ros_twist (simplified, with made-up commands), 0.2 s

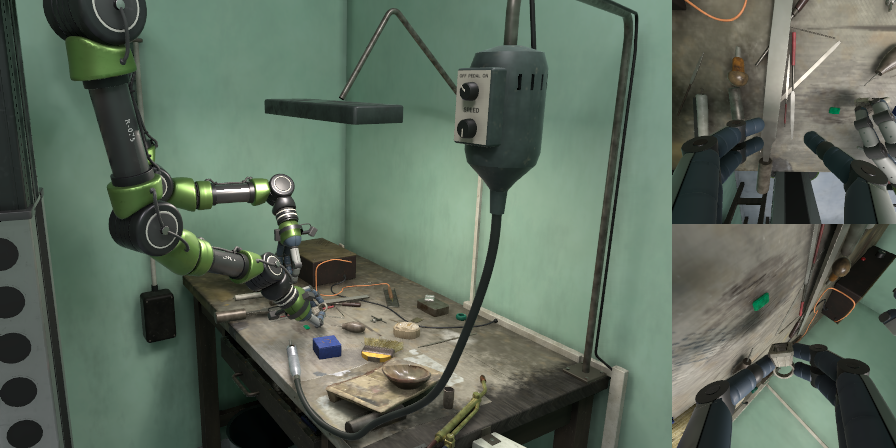R 557 40 65, 70 56 -44, -14 71 68, 16, tips 0 -17 145, 12 16 146, -12 16 146. L 520 169 122, 0 0 -100, 8 -100 0, 43, tips 0 31 146, 12 -29 146, -12 -29 147. Base. Camera 83 -1252 645, 36 90 -25, 93 -37 1

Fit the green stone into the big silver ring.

right_twist: {linear: {x: -0.031, y: -0.020, z: 0.027}, angular: {x: 1.03, y: 0.50, z: -0.39}}
right_gripper: {position: 0.001}
right_thumb: {thumb_x: 0.000, thumb_y: 0.000, thumb_z: 0.000}
right_index: {index_x: 0.000, index_y: 0.000, index_z: 0.000}
right_middle: {middle_x: 0.000, middle_y: 0.000, middle_z: 0.000}
left_twist: {linear: {x: 0.000, y: 0.000, z: 0.000}, angular: {x: 0.00, y: 0.00, z: 0.00}}
left_gripper: {position: 0.043}
left_thumb: {thumb_x: 0.000, thumb_y: 0.000, thumb_z: 0.000}
left_index: {index_x: 0.000, index_y: 0.000, index_z: 0.000}
left_middle: {middle_x: 0.000, middle_y: 0.000, middle_z: 0.000}
cmd_vel: {linear: {x: 0.000, y: 0.000}, angular: {z: 0.00}}
